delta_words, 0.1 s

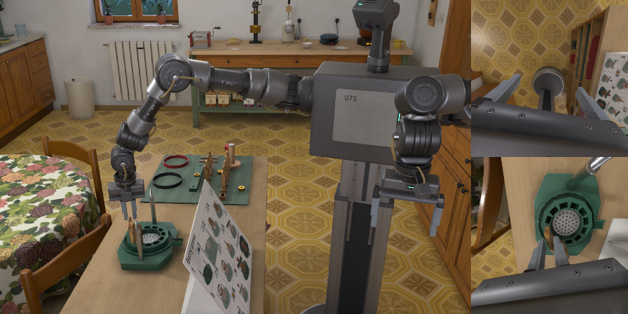R -361 792 1257, 0 100 0, 98 0 21, 17. L 357 553 823, 0 100 0, -94 0 33, 110. Base. Camera 932, -1 42 91, 100 2 0

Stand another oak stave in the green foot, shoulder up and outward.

R right 14 up 38 away 18 cw 1 open 5 L right 1 tipaway 0 B500500500
